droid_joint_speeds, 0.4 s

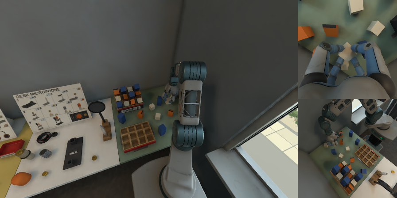R joints 32 -13 31 97 -7 53 -17, 596 -195 115, 0 7 -100, 100 6 1, 35, tips 0 -27 157, 28 0 157, 0 27 157, -27 0 157. Torso joints 587. Base. Camera 18 141 781, 67 -19 -72, -27 -96 0

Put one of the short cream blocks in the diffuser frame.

[-0.17, -0.22, -0.65, 1.01, 0.04, -0.38, 0.33, 0.87, 0.000, 0.000, 0.000, 0.000, 0.000, 0.000, 0.000, 0.000, 0.000, 0.000, 0.000, 0.000, 0.000, 0.000, 0.000, 0.000]
